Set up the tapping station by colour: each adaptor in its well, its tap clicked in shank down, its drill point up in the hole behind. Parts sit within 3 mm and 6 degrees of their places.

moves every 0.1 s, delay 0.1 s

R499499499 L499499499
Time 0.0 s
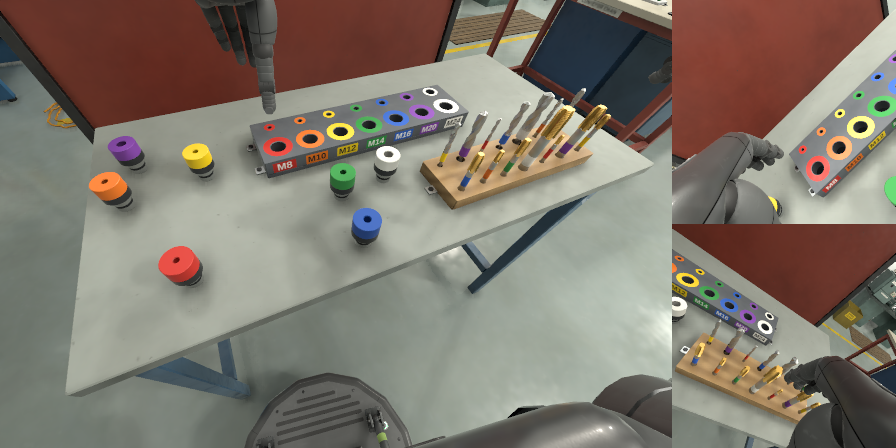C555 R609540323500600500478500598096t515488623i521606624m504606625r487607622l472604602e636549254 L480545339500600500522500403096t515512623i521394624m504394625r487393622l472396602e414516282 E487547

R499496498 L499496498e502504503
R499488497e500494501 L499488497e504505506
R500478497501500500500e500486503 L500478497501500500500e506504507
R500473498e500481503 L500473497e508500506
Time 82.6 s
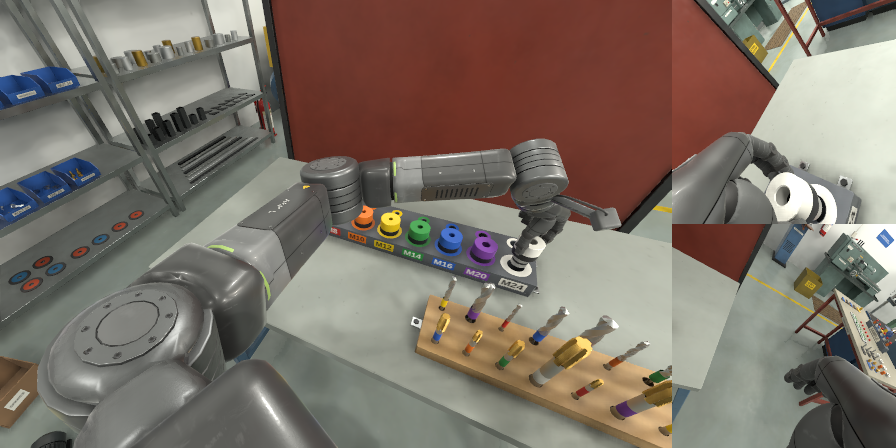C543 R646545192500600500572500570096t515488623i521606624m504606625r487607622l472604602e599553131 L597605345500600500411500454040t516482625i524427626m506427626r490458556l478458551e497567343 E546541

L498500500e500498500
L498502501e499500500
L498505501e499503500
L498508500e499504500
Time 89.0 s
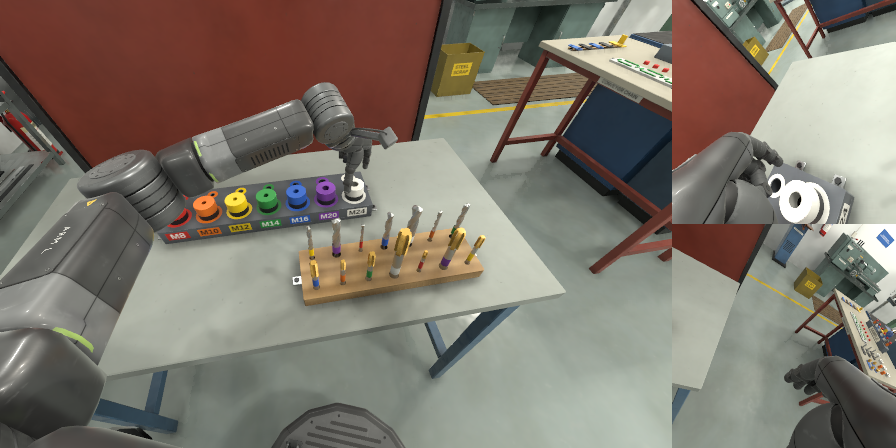C549 R640543283500600500518500598096t515488623i521606624m504606625r487607622l472604602e637551207 L514601374500600501454501411053t515500624i516407625m507457575r490460566l479461559e429564321 E511546

L516479449t500487483i500513483e500491501
L517478446501500499500t500491485i500511484e505490502
L517479445t500491490i501509491e511491503
L517479445501501500500t500498499i500500501m500500499e515490504
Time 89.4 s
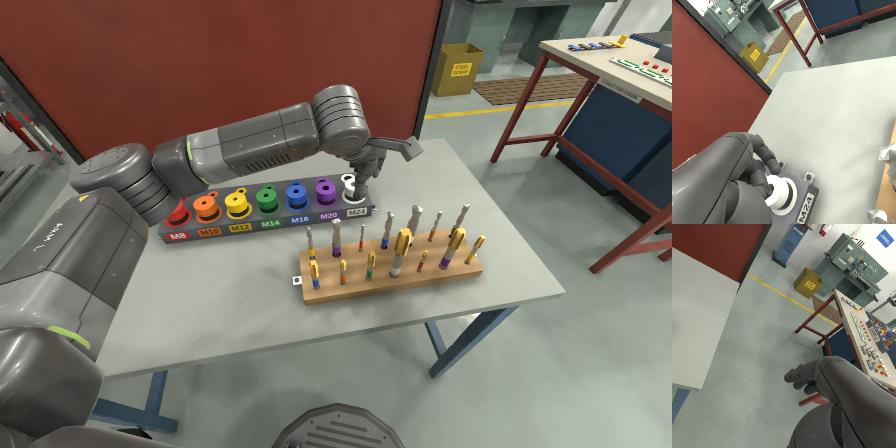C549 R640543283500600500518500598096t515488623i521606624m504606625r487607622l472604602e637551207 L520594356501600502454503411030t516485608i516423608m507457575r490460566l479461559e430561322 E511546

L518479444t501492498i501505498m500500497r500500498l500499499e520489505
L517480447501500499500t501497499i501503499m500499500r500500501l500499500e523489504
L515482452t500495498i501507497m499500500r500500499
L512488460t500501500i500500501m500500501r500500501l501500501
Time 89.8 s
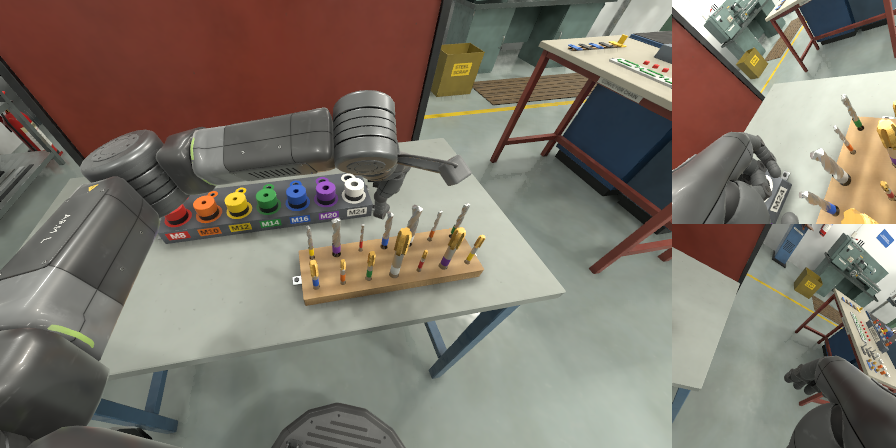C549 R640543283500600500518500598096t515488623i521606624m504606625r487607622l472604602e637551207 L527586335502600504454505412021t517478606i517428607m506456573r490460566l478461559e438557323 E511546

L508496470t500499500i500503500
L504505484t500501501i499498501m500500501
L501509493i500498500
L500509498t500501500
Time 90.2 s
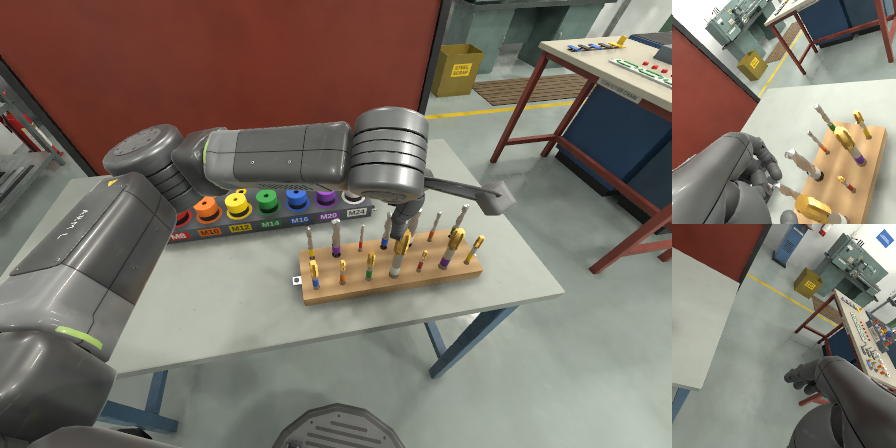C548 R640543283500600500518500598096t515488623i521606624m504606625r487607622l472604602e636551207 L530586325502600504454505411020t516478607i517429607m506457574r490460566l479461560e442557324 E511546

L499504499500501500500i500499500
hold
hold
L499499500
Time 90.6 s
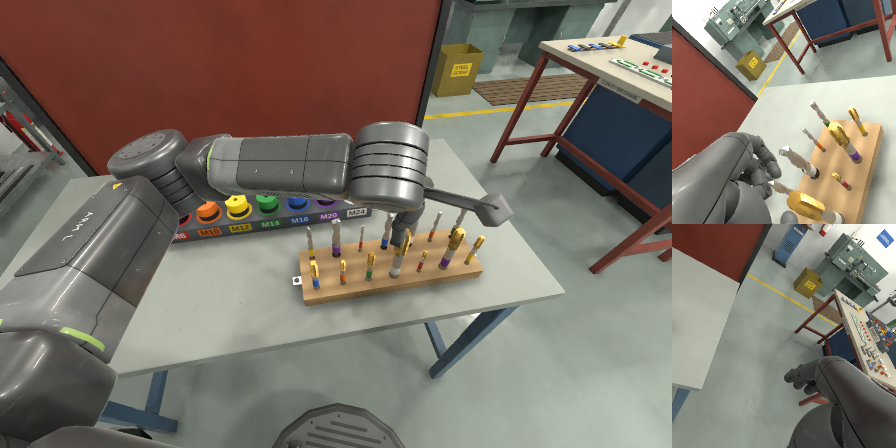C548 R640543283500600500518500598096t515488623i521606624m504606625r487607622l472604602e637551207 L530587325502600504453504412021t516479606i517427607m506457574r490460566l479461560e442558324 E511546

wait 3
L499502500
L499507500
L499513500500499500500
L498517501t500497500i500503500
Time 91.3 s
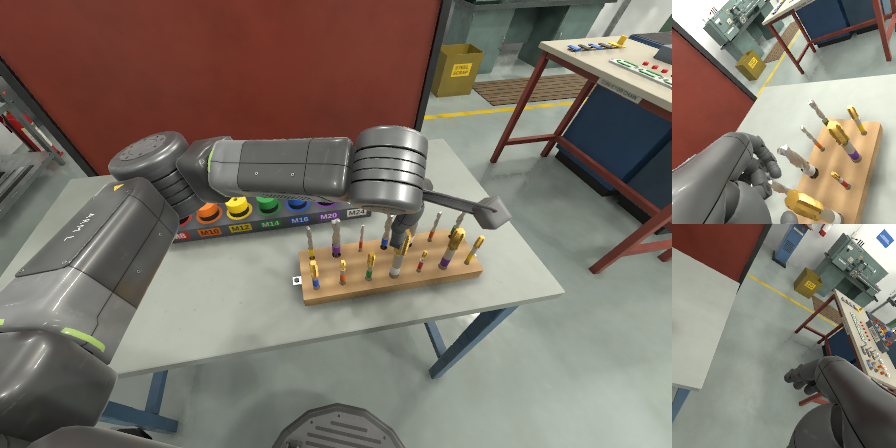C548 R640543283500600500518500598096t515488623i521606624m504606625r487607622l472604602e637551207 L530590325502600504453504412021t516479606i517427607m506457574r490460566l479461560e442560323 E511546

L499516500t501495500i501505500
L499512500
L499506500i500505500
Li500505500
